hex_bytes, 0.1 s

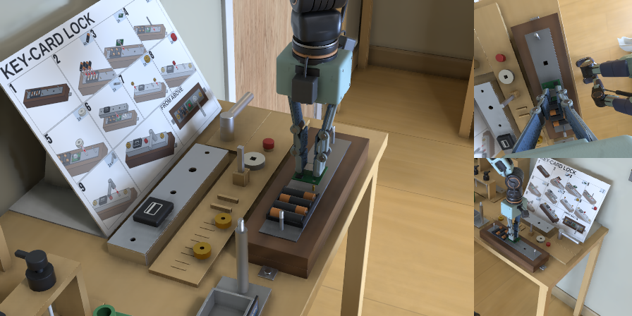R 98 582 842, 0 100 0, 91 0 -41, 15. Base. Camera 668, -2 56 83, 100 3 0

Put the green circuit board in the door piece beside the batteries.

80280180E7F57DA81EEE8800800800
